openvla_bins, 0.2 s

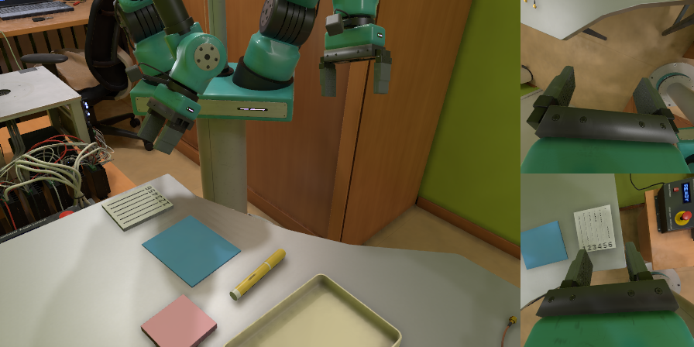R -208 -67 799, -49 87 7, -66 -42 62, 54. L 170 -154 730, 2 99 14, -75 -8 66, 94. Camera 504, 1 -83 -56

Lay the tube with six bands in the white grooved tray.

133 108 119 128 128 128 255 128 128 128 128 128 128 255
